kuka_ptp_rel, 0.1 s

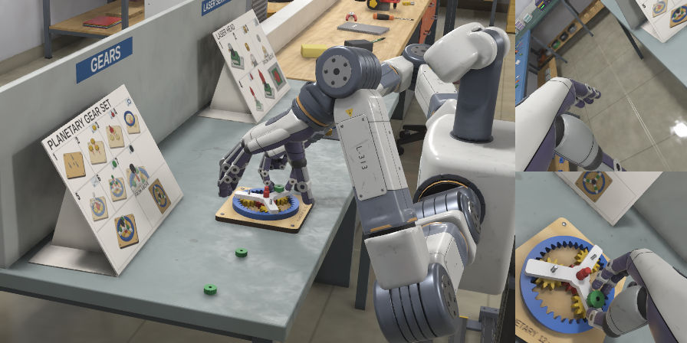R joints 125 67 -124 133 -114 62 -115, 468 -238 57, 0 -1 -100, 99 12 -1, 25, tips 15 27 124, 24 67 126, 6 67 126, -10 40 66, -21 39 60. L joints 153 87 -88 108 100 -116 23, 321 457 339, 0 0 -100, -100 0 0, 96, tips 15 12 123, 21 -106 124, 4 -106 125, -13 -107 122, -28 -104 102. Torso joints 575. Camera 42 1581 828, 24 -90 -37, -96 -27 5

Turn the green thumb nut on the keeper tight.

R: PTP_REL {A1 -0.10, A2 0.53, A3 0.13, A4 -0.20, A5 0.82, A6 -0.85, A7 -1.75}
R: GRIP(25.3)
